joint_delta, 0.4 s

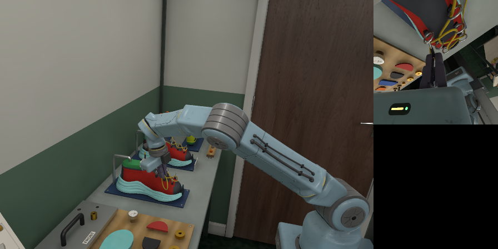R joints -19 56 -54 80 7 86 147, 613 -122 123, -20 -13 -97, -44 -87 21, 4. Torso joints 506. Camera 367 722 630, 19 -92 -33, -97 -22 7

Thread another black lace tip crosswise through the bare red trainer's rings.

R523516511457485530486496
